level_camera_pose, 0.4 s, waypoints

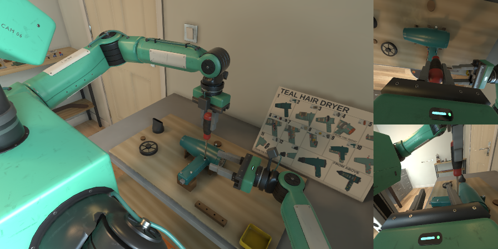R 104 475 472, -87 0 49, 49 1 87, 56. L 79 409 575, 0 100 -1, 75 0 -66, 29. Base. Camera 651, 1 58 81, 100 -2 0
R526619368413500549549501587056 L520602394500600499575500434029 B500500500

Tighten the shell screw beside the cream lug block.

L520601393499600499538499408000
